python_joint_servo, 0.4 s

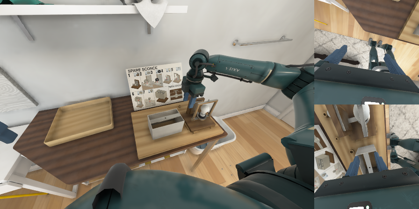R joints 92 62 -89 108 -89 92 -43, 436 -295 224, 0 -1 -100, -100 2 0, 44. L joints 114 72 -79 125 -63 112 -121, 311 293 379, 0 0 -100, 0 -100 0, 110. Torso joints 460. Base. Camera 108 -26 573, 70 -23 -68, -31 -95 0
right.servo_j([1.604, 1.087, -1.556, 1.881, -1.546, 1.613, -0.755])
right.gripper.move(0.044)
left.servo_j([1.988, 1.255, -1.385, 2.175, -1.107, 1.960, -2.116])
left.gripper.move(0.110)
torso.move(0.460)
base.move(0.000, 0.000, 0.000)

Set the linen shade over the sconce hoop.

right.servo_j([1.546, 0.851, -1.594, 1.854, -1.597, 1.537, -0.560])
left.servo_j([1.991, 1.253, -1.384, 2.173, -1.104, 1.962, -2.114])
torso.move(0.458)
